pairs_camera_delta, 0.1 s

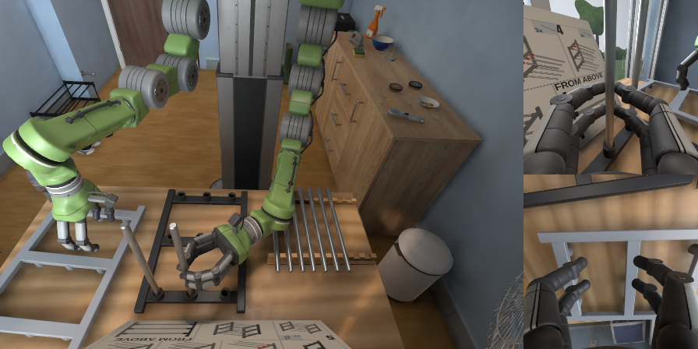R -388 130 642, -7 71 70, -7 70 -71, 61, tips 18 -39 147, 18 39 147, -18 39 147, -18 -39 147. L -151 200 560, -75 42 -51, -66 -55 51, 6, tips 19 9 146, 18 -13 146, -18 -12 146, -18 10 145. Base. Camera 666, 6 -71 -70

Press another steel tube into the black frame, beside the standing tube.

R: position x=-1 y=+3 z=+0 rotation rx=+0.1 ry=+0.0 rz=+0.0 grip=+1 thumb thumb_x=+0 thumb_y=+0 thumb_z=+0 index index_x=+0 index_y=+0 index_z=+0 middle middle_x=+0 middle_y=+0 middle_z=+0 ring ring_x=+0 ring_y=+0 ring_z=+0 | L: position x=-1 y=+2 z=+3 rotation rx=+0.1 ry=+0.0 rz=+0.0 grip=-6 thumb thumb_x=+0 thumb_y=-7 thumb_z=-3 index index_x=+0 index_y=+10 index_z=-4 middle middle_x=+0 middle_y=+10 middle_z=-4 ring ring_x=+0 ring_y=-10 ring_z=-4 | base forward=+0 left=+0 turn_left=+0.0
